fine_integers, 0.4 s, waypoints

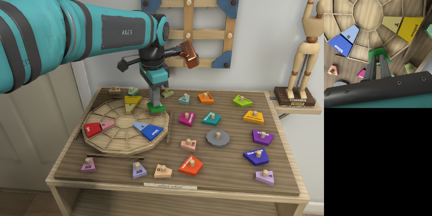R 722 -106 76, 0 0 -100, 82 57 0, 10. Camera 81 -276 541, 78 18 -60, 20 -98 -4
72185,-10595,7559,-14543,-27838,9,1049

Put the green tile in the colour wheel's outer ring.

72212,-10656,5735,-14574,-27833,3,0
